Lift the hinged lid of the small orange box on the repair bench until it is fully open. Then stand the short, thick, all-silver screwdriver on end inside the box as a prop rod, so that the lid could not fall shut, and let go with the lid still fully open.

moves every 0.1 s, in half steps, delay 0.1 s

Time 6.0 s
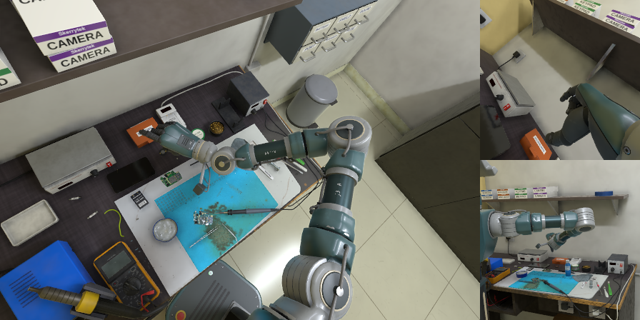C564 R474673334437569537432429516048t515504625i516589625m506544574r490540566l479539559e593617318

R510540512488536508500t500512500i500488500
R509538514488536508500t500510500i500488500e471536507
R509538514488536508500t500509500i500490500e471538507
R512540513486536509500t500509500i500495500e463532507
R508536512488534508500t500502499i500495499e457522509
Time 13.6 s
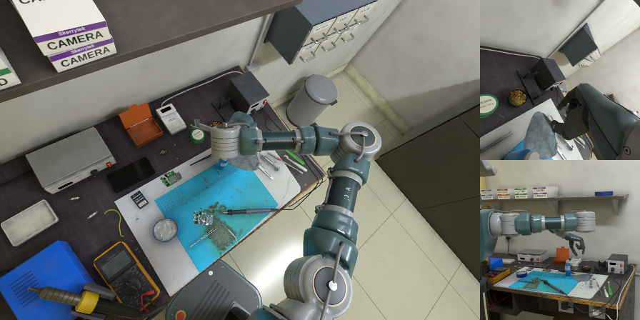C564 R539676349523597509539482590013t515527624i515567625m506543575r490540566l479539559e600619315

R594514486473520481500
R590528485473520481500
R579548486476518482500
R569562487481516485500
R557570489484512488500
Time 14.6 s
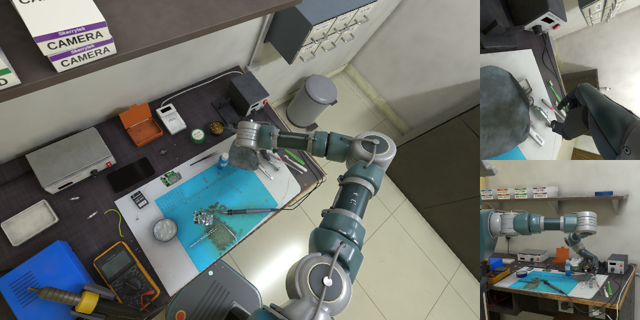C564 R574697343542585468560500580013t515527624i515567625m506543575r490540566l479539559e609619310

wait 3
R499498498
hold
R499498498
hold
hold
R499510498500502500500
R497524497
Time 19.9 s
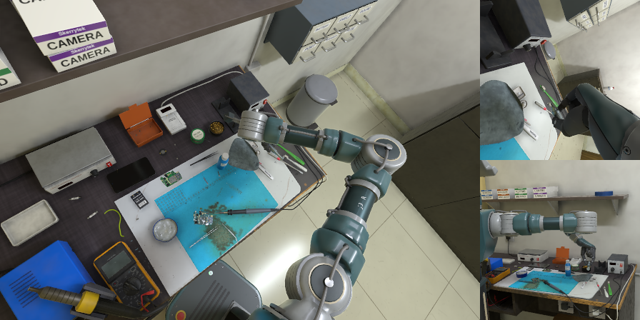C564 R567680343533591475560501580003t515534624i515561626m506545562r490543556l478542551e612617308

R419454508521498527500
R409478509521498529500
R407490510522498531500
R407498510525498532500
R406498508525496532500
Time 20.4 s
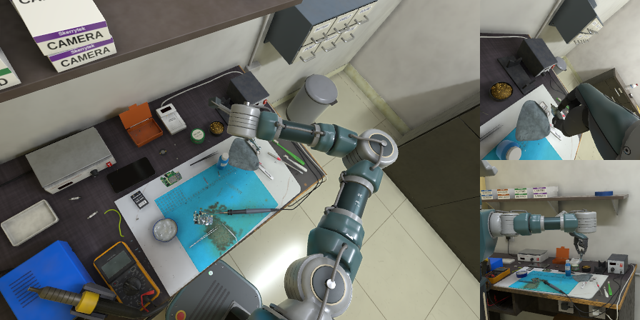C564 R544671347508599493558501581003t515534624i515561626m506545562r490543556l478542551e607617311

R406498508522496531500t501513496i502487496
R408498507522498531500t501508498i502491498
R409500509522498531500t501507498i501493498
R409500509523496533500t501506498m500500501
R407500510525496532500r500500501l500500501
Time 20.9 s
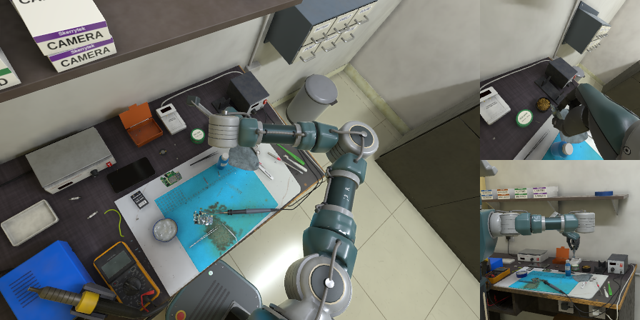C564 R518671350480597513556500583004t515534624i516561626m506545562r490543556l478542551e597620317

R408500507524498530500t501508498i501492498
R406500508522498531500t501510497i501491497e448488520
R407500510522496531500t502512497i502489497r499501499e447482518
R409502511524496530500t501513496i502487496l500500499e444498515
R413514508521498529500t501514495i502486495e443518513
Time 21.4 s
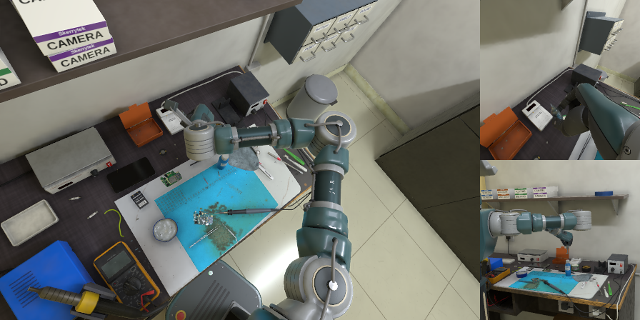C564 R493671354454583531554499584004t515534624i516561626m507545563r490543556l478542552e584619322

R416522507519498528500i502485495m500500499
R423532507518498524500
R431538507517498520500
R439542506514498519500t502514496e453550498
R447544506511498515500e462560493
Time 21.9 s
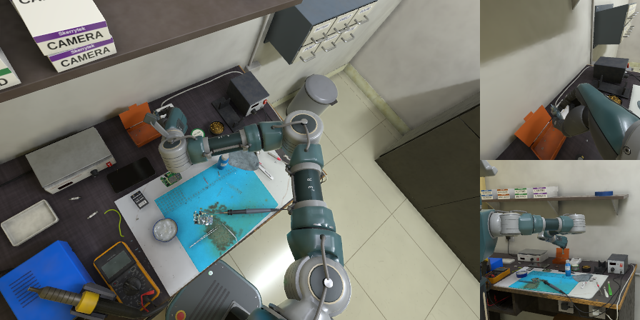C564 R471679357437566541553497585003t515534624i515561626m507545562r489543556l478542551e568626324

R457546503508500512500e467564489
R465536502507500510500e473558487
R475524501506500506500t502512496i502488496e484546488
R487512500t502511497i502489497
Rt501506498i501494498
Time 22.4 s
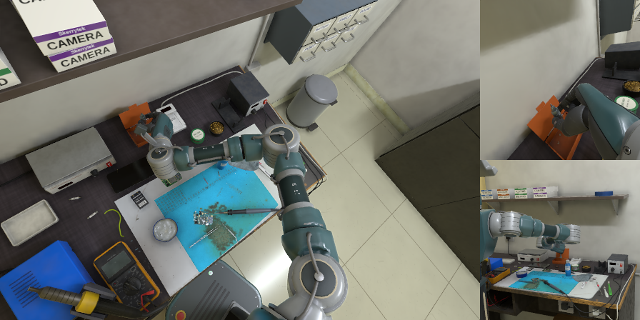C564 R461688358431557545553497585003t515534624i515561626m507545562r489543556l478542551e560640321

R501498498m500500501r500500501l501500501
Ri501493498m500500502r500499501
Rl501499501
hold
R499504496501500502500
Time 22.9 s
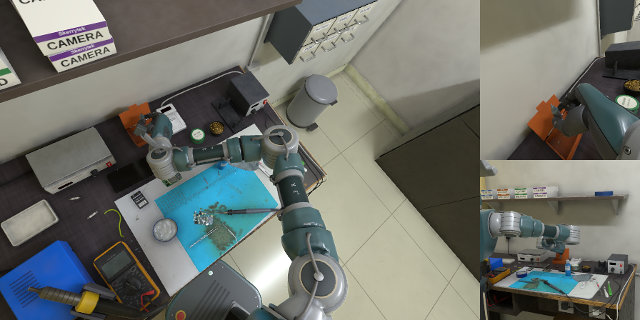C564 R461688358431557545553497585004t515534624i516562626m507545564r490542557l478541552e559641321

R499516496
R498526494498502501500e497528490
R498530494e498538486
R498528494498502501500e498536486
R501522496e499526490
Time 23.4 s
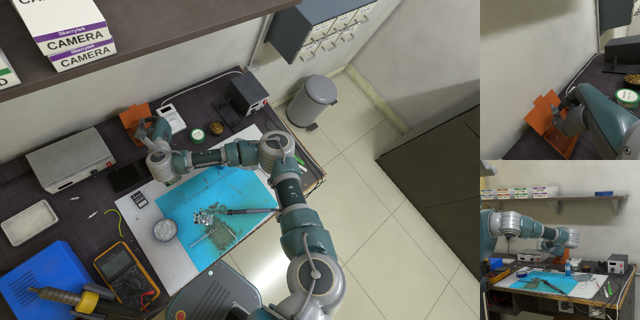C564 R461694358431557545554498584004t515534624i516562626m507545564r490542557l478541552e559646319

R501516496e500520492
R501510496e500518494
R501508498e500516494
Rt501508498i501491498e499508496
Rt500509497i501490497
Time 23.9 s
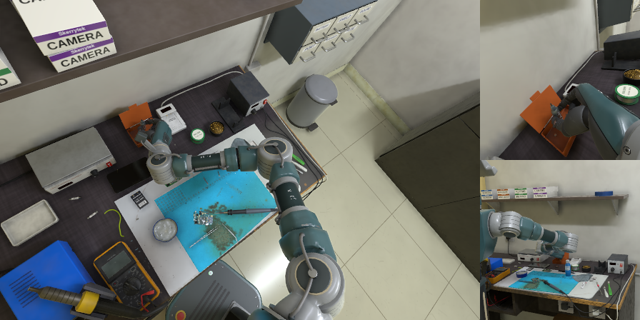C564 R461697357431556545554498584004t516534624i516561626m507545564r490542557l478541552e559651317

Rt500511497i501489497m500500499r500501499l500501499
Rt500512496i501487496
Rt500506498i501494498
Rt500499500i501500500m500500501r500499501l500499501
Ri500501500m500500501r500499501
Rt500498500i500502500
Ri499502500
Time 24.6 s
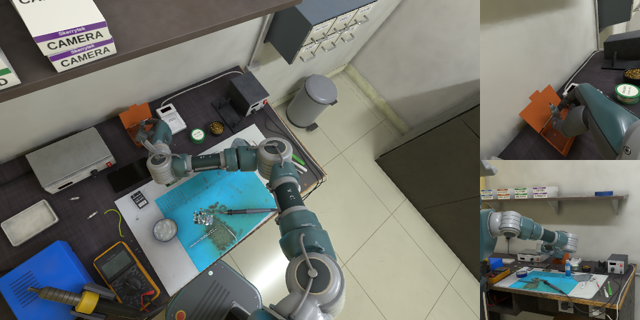C564 R461697358431557545554498584006t517533624i516562626m507545564r490542557l478541552e559652317

Rt500497500i500503500
Rt499492500i499508500m500500502r500500502l501499502
Rm500497504r500500504l501498503
Rm500498505r500499503l501499505
R499498498t499498500i500501499m500500506r500497504
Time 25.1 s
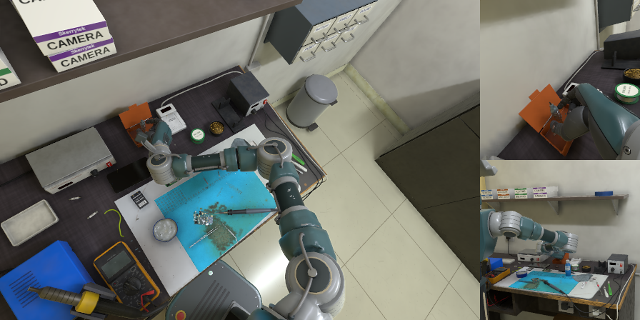C564 R461698357431557545554498584017t516525624i515570626m507543567r490542560l478539555e559652317

Rt499499500m500501506r500498504l501500503
Rm500500502
R505494494m499500502l500500502
R512488490r500500502
R522480483m500500502r500501502l500500501e525506499
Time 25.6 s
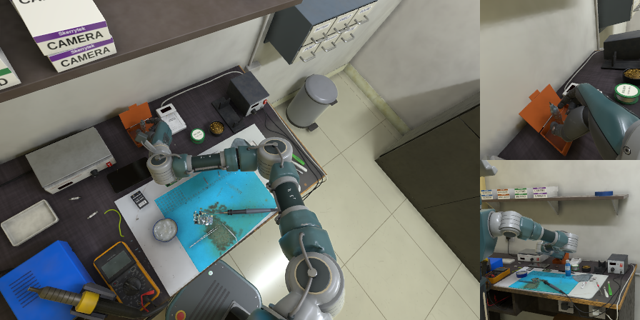C564 R461697357431557545554498584018t515524624i515571625m506543573r490540564l479539559e559652317

R530472476e536510495
R541460469e546510494
R550446466e556508491
R553442463
R550444464
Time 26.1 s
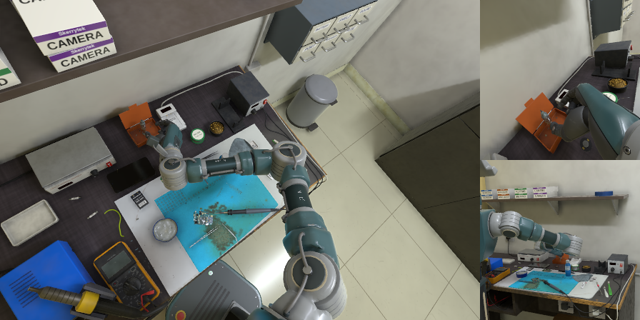C564 R471687350431557545554498584018t515524624i515571625m507543574r490540566l478539560e569653316

R541454469
R529466479
R517480486
hold
hold
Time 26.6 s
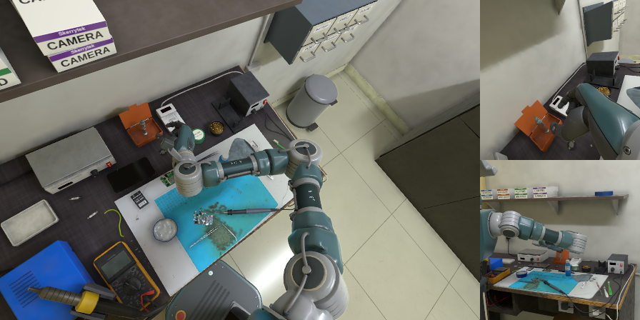C564 R479678345431557545554498584018t515524624i515571625m507543574r490540566l478539560e578649317

hold
hold
hold
hold
hold
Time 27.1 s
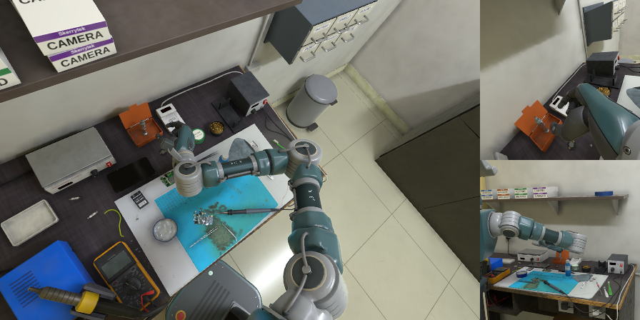C564 R479678345431557545554498584018t515524624i515571625m507543574r490540566l478539560e578649317

hold
hold
hold
hold
hold
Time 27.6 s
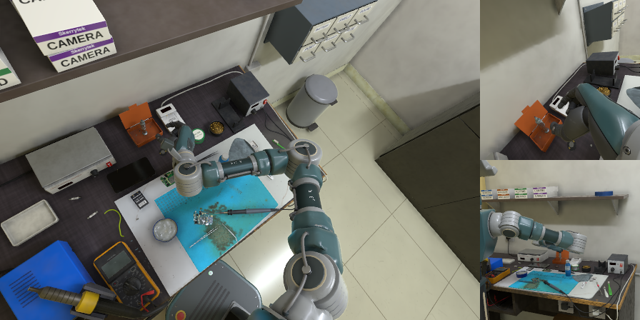C564 R479678345431557545554498584018t515524624i515571625m507543574r490540566l478539560e578649317

done
